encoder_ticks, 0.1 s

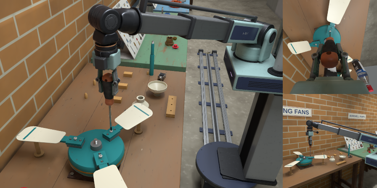R joints -46 104 214 214 0 -104 -32, 646 623 1158, 0 0 -100, -98 21 0, 34. Torso joints 683. Base. Camera 449 1321 1601, 11 -83 -54, -99 -14 2
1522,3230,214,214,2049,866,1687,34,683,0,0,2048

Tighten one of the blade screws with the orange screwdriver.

1521,3229,214,215,2049,866,1283,25,683,0,0,2048
